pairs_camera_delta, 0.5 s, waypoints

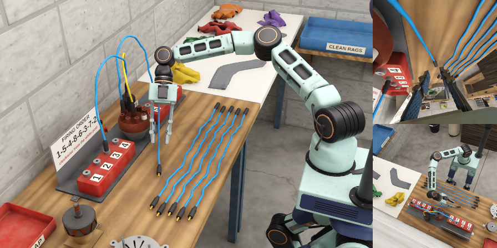R -89 47 1411, -5 99 -12, 100 6 5, 33. Base. Camera 924, -2 -83 -56

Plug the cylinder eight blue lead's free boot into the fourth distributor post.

position x=-12 y=+48 z=-16 rotation rx=-9.0 ry=+8.6 rz=-0.7 | base forward=+0 left=+0 turn_left=+0.0
